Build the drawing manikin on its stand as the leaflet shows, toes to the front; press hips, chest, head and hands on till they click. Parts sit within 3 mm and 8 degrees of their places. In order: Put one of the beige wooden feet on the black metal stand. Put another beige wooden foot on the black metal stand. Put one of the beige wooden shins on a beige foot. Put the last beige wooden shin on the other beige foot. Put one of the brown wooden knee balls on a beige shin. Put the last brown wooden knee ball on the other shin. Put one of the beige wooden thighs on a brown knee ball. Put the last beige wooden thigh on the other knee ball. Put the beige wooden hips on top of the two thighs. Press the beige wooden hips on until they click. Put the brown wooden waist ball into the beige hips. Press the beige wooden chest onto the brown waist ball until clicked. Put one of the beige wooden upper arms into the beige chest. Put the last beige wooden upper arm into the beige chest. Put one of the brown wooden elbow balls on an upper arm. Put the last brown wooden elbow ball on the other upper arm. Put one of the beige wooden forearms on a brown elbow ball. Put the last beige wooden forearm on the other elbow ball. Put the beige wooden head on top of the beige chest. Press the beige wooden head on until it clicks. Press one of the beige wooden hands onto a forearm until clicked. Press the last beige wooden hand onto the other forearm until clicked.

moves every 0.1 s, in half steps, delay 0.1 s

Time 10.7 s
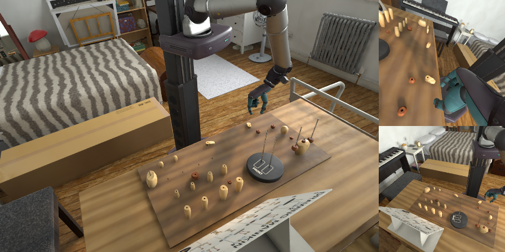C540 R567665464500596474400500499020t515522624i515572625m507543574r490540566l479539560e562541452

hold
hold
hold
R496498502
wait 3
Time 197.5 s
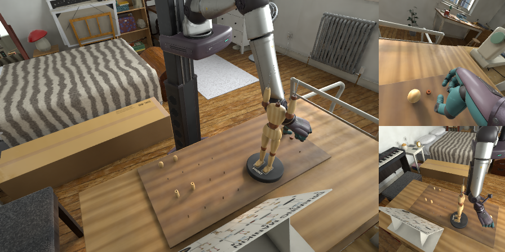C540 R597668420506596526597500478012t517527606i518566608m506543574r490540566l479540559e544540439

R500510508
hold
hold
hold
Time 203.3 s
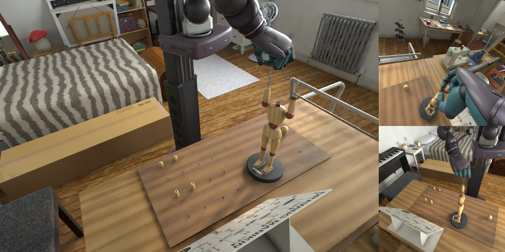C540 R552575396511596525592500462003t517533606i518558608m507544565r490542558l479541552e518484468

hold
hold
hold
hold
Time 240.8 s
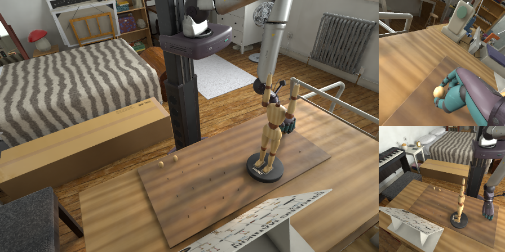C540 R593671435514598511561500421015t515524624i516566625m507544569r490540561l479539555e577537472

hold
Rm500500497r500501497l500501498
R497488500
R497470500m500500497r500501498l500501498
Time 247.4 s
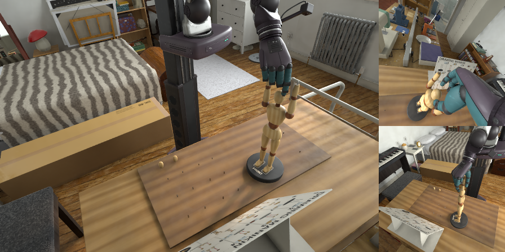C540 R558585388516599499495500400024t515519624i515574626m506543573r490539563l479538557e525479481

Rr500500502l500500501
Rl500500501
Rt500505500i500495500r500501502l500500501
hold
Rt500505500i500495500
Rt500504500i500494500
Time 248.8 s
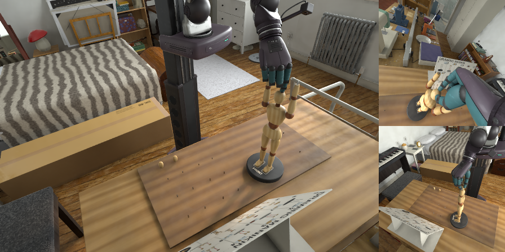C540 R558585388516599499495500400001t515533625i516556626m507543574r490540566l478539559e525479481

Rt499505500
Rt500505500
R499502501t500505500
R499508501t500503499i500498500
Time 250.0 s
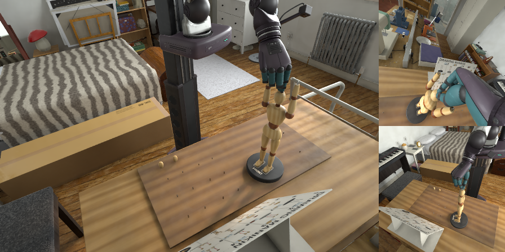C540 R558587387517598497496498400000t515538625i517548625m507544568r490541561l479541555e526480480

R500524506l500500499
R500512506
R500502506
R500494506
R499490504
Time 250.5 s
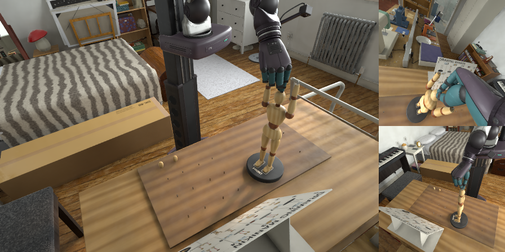C540 R558586387517599498495499400000t515539624i517549625m507544568r490541560l478540554e525479480

R499490504
Rm500500499
Rt501510497i501492497r500501499
Rt501511497i501491497m500500498r500501498l500500499
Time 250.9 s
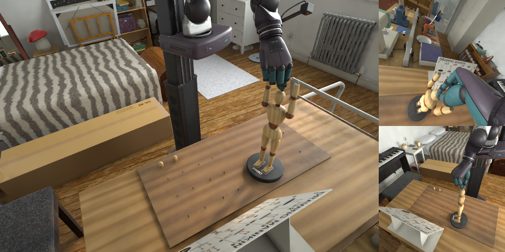C540 R558585388516599499496500400000t515539624i517550625m507544567r490541560l478540554e525479481

Rt502512496i502490496m500500498l500501498
R497494500t502512496i502489496m500500498r500500498
R497476500t502506497i501497498m500500501r500500501l501500501e482492505
R490458499t501495499i498512501m500499505r500499505l500500503
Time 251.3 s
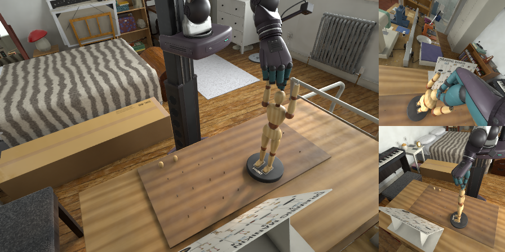C540 R558585388516599499496500400000t514539625i517548625m507544565r490542558l478541552e524478481

R461458486500496508500t500487500i497522502m500499508r500499504l500499504
R427476474501492517500i498518500m500500507
R399502462501488523500r500500502
R386524462500486524500t500497500l500500502
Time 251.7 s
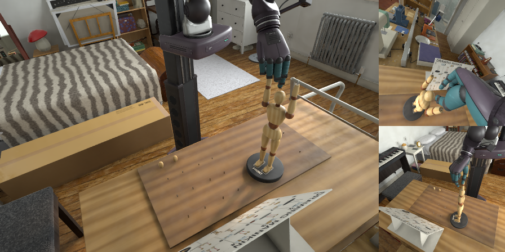C540 R551579385511599500498500400013t515527624i515567626m507544573r490541562l478540556e518477480

R382542469500486524500r500500502
R383554480498486523500r500500502
R386566491500486521500l500500501
R388574501498486520500r500499502l501499502
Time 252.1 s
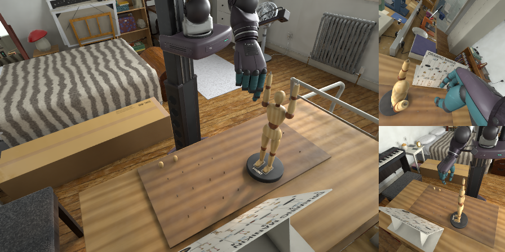C540 R531587380497600500507500400015t515526624i515568625m507544574r490541565l478540558e513480474

R391580507498486517500
R393582514498486514500
R396584516498486511500
R396588522498486509500
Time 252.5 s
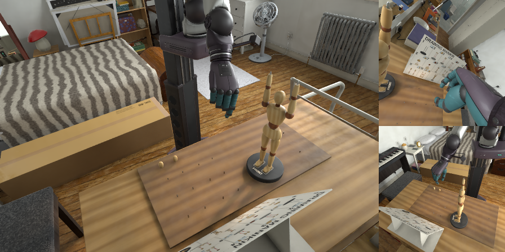C540 R513600380488599498515500401015t515526624i515568625m507544574r490540566l479539560e507483466

R396588522497486506500
R398588523499486501500
R398588523500486500500
R398588523500486497500
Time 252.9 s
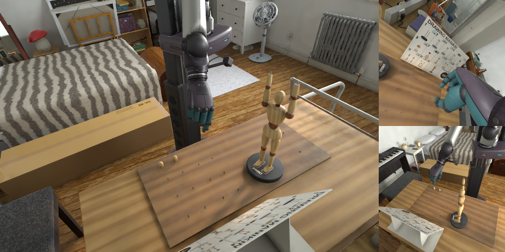C540 R495615383485599497523500403015t515526624i515568625m507544574r490540566l479539560e494490458

R398588523500486494500
R398586523502486491500e346574488
R401584523502486489500e329584510
R406582523504486487500e307600541
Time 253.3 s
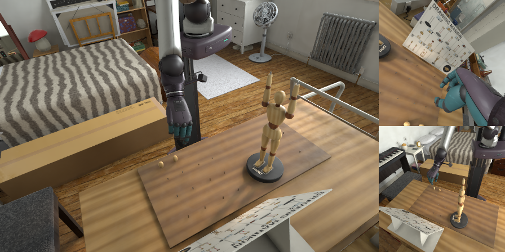C540 R478630386488599497531501405015t515526624i515568625m507544574r490540566l479539560e470502454

R420572522504488487500e282626580
R434558516502492491500e271662624
R438538509498496493500e304672638
R442530507498496493500e370642611
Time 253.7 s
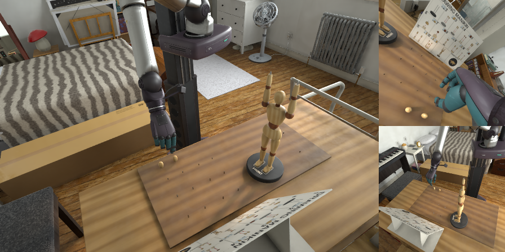C540 R466643390494600499537502407015t515526624i515568625m507544574r490540566l479539560e434526470

R447530508500494492500e432592566
R454538509502492491500e472554525
R457542509504492490500e488536508
R457542509504492490500e493534499
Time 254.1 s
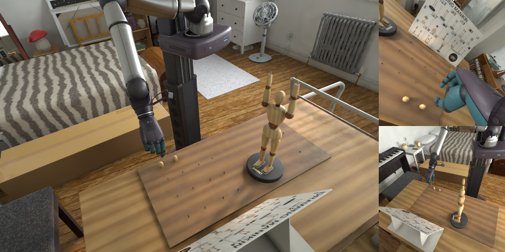C540 R457649391499600500540500408015t515526624i515568625m507544574r490540566l479539560e425538478

R455542511504494490500e494534497
R460550512502494491500e493542499
R467558513501494493500e493548499
R484554512
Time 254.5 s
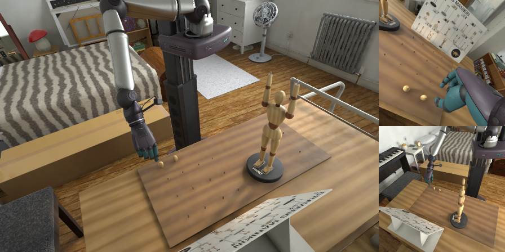C540 R450657393505600503543500410015t515526624i515568625m507544574r490540566l479539560e424545478

R499540510
R506522508
R504510504500500500500
hold
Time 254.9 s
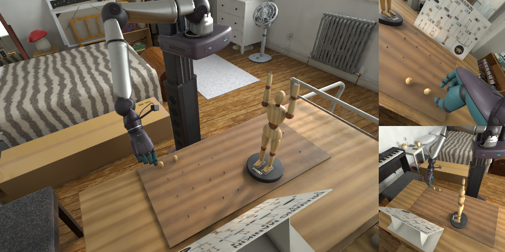C540 R449663394506600503545499411015t515526624i515568625m507544574r490540566l479539560e424549477

hold
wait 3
R504498501
hold
hold
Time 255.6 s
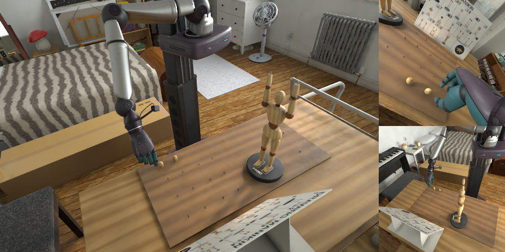C540 R449663394507600503545500410015t515526624i515568625m507544574r490540566l479539560e424549477

hold
R510510504
R516522506
R523534510
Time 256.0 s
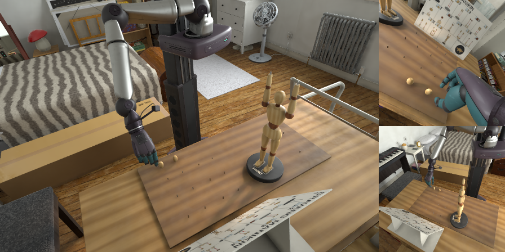C540 R450665395507600503545500411015t515526624i515568625m507544574r490540566l479539560e424550477

R525538512
R522536512
R518530510
R512518508
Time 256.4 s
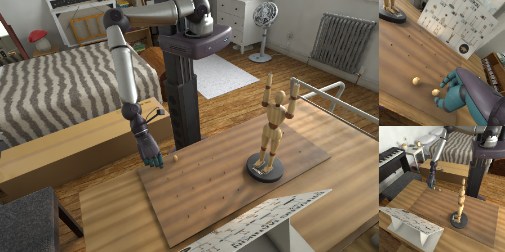C540 R454671396507600503545500410015t515526624i515568625m507544574r490540566l479539560e424555476

R507508504
hold
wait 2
Rt500505500i500496500
hold
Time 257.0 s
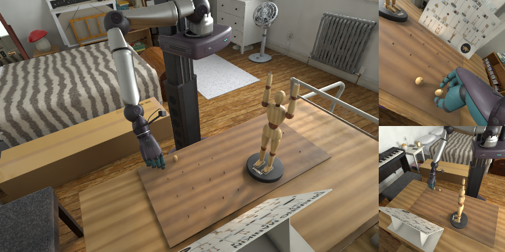C540 R454672397507600503545500411015t515526624i515568625m507544574r490540566l479539560e424556476

Rt500505500i500496500
Rt500504500i500495500
Rt500504500
Rt500504500i500495500
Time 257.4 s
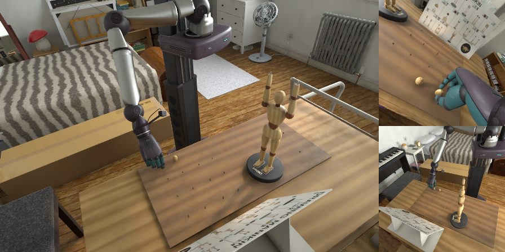C540 R454672397507600503545500411006t515532624i515562626m507544574r490540566l479539560e424556476

Rt500504500i501495500
Rt500501499i500497499
Rt501506498i501494498m500500499r500500499l500500499
R501500501t501510496i501491496m500500497r500500497l500500497
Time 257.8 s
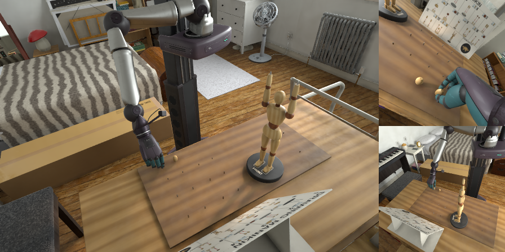C540 R454672397507600503545500410004t515533625i516560626m507544574r490540566l479539560e424555476

Rt501512496i502490496
Ri502490497m500500497r500500497l501500497
Rt501511497m500500497r500500497
Rm500500497l501501498
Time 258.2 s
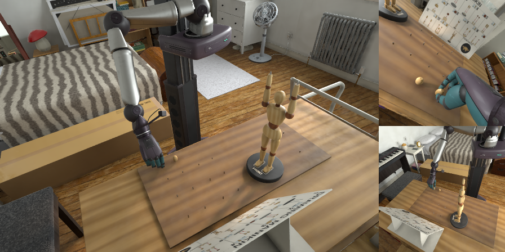C540 R454672397507600503545500411002t515535624i516559625m507544571r491540563l479539556e424556476

Ri501489496m500500497r500500497l500500498
hold
Rm500500497r499500497l500500498
R501488501
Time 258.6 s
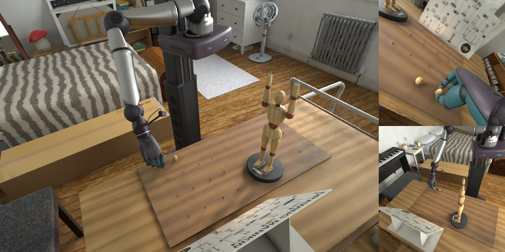C540 R454672397507600503545500410002t515534624i516559625m507544567r491540560l479539554e424556476

R501470501m500500497r500501498l500501498
R510444501500502503500
R527422500498508509500m500501498r500501499
R551406500495518514500
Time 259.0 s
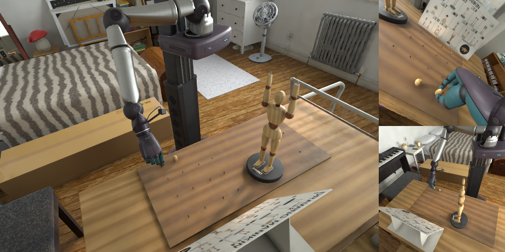C540 R455667397506600503544500410002t515534624i516559625m507544564r490541557l479541552e425547476

R575400501494526519500r499501499l500501499
R589400503494534522500
R598402502494538522500
R598402502494538522500r500502499e665352420
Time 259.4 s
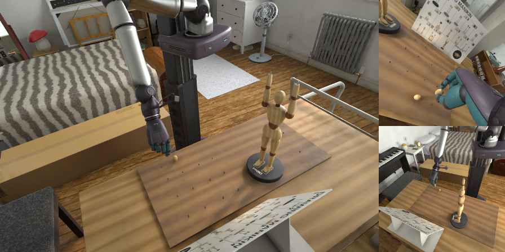C540 R467650396496600499530500405002t515535624i516559625m507545563r490541556l478541551e440522464

R598402502495540520500e682364436
R596402501498540517500e696376454
R599402501499540516500e706386476
R599400498502538513500
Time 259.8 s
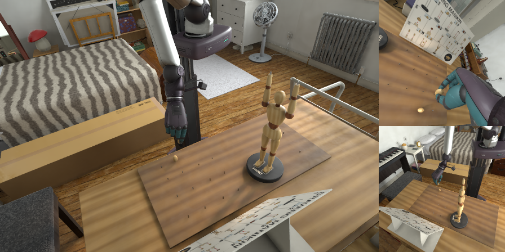C540 R482634396485599499507500400002t515534624i516559625m507545563r490543556l478542551e471500456

R599400498502538510500
R599400498500540506500e671426547
R600400499500540503500e627442556
R600402499500540500500
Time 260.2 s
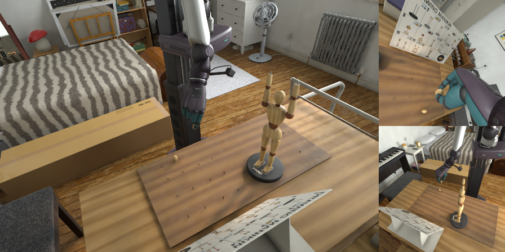C540 R498618396480598503484499401002t515534624i516559625m507545563r490543556l478542551e500487462

R600402499501538496500
R599404501500538492500
R598404502499538489500
R596402504498538487500
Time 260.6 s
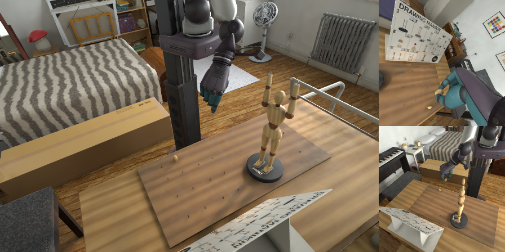C540 R514601396483598506462499407002t515534624i516559625m507545563r490543556l478542551e507481470

R595402502494538486500
R594402504492538485500
R592402503491538483500
R591402504488538484500
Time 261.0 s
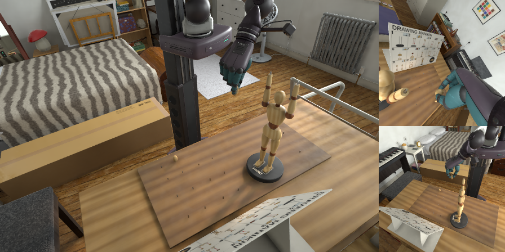C540 R531585396492600505443500418003t515534624i516559625m507545563r490543556l478542551e510478476

R591406504486538482500
R582420504485536484500
R572440504488532486500
R554468503491524492500
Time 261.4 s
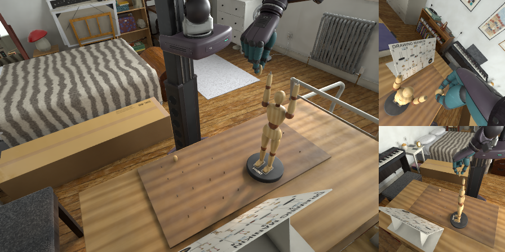C540 R546570396502600497426500432003t515534624i516559625m507545563r490543556l478542551e513478478

R531498501
R513514501
R501514501
hold
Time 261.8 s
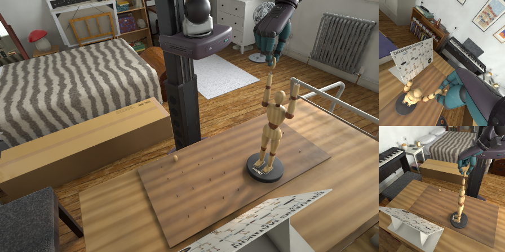C540 R552569396504600495421500439003t515534624i516559625m507545563r490543556l478542551e516479476

R496502502
hold
hold
hold
hold
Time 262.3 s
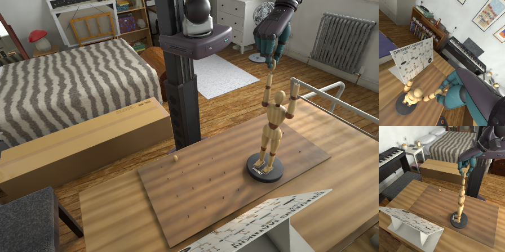C540 R552570396504600495421500439003t515534624i516559625m507545563r490543556l478542551e516479476

hold
R496498502
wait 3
Rt502511497i501490497
R499500501496498504500
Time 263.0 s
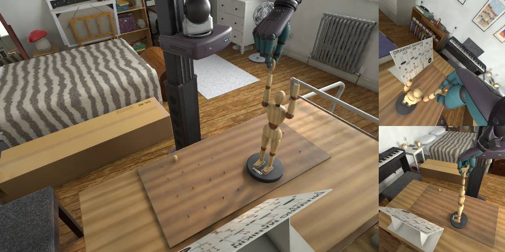C540 R551570396504600495421500439003t515534624i516559625m507545563r490543556l478542551e515479476

R500502503492496509500
hold
R499502501
R499504501
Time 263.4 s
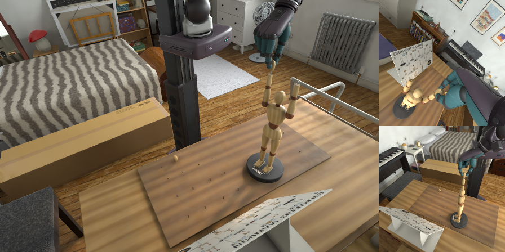C540 R552570396501600491422495437002t516535624i516560625m507545563r490543556l478542551e517479477

R497506500
R499510501
R499512501
hold
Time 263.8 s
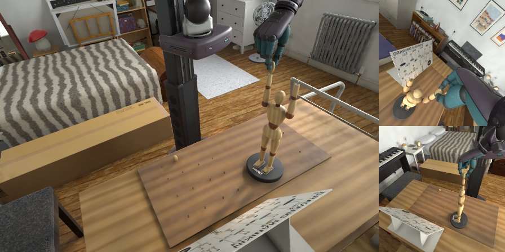C540 R552572396500600491422495437002t516535624i516560625m507545563r490543556l478542551e517479476

hold
hold
hold
R496504502
R496508502
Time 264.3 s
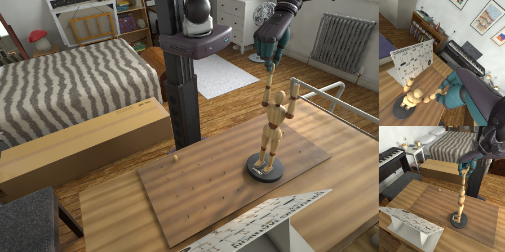C540 R552573396501600491422495437002t516535624i516560625m507545563r490543556l478542551e517479476

hold
hold
hold
R499508501t502520492i504480492m500499501r500500501l500500501
R499512501500500500500t504533484i507468483
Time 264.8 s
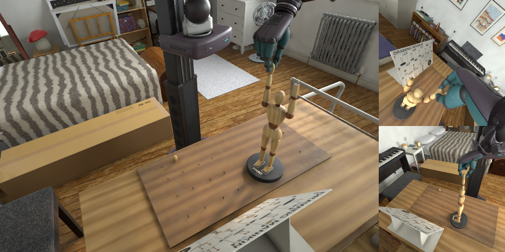C540 R552573396501600491422495437002t516535624i516559625m507545563r490543556l478542551e517480475

R499514501t505538480i508463478
R497514500i507463478m500500499
R496516502t505537480r500500499l501500499
hold
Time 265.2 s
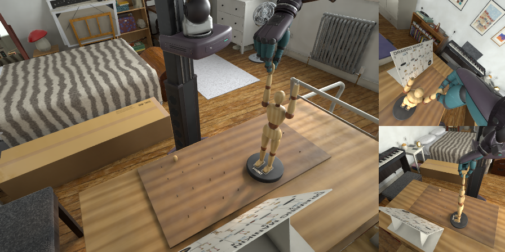C540 R552574396501600490423494437000t516537623i516559625m507544563r490543557l478542552e517480475

R496516502
hold
R496516502
hold
R496518502
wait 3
R496506502t502520492i504479491
R496496502t500499500i500499500
